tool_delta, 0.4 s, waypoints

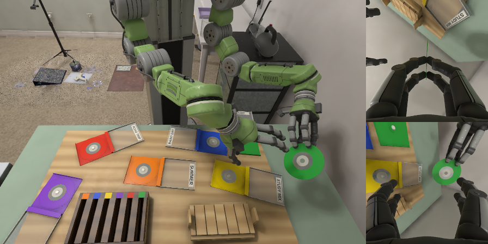R 234 455 303, 71 71 -2, 70 -70 -10, 123, tips 18 -69 147, 18 70 147, -18 69 147, -18 -70 147. L 393 475 341, -22 38 -90, 79 61 6, 0, tips 18 5 146, 18 -7 146, -18 -7 146, -18 5 146. Base. Camera 662, 3 75 67, 100 -4 0

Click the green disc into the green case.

R507584582501503504499t500500500i500500500m500500500r500500500 L478540484509496488501t500488494i500517491m500515493r500486493 B500500500
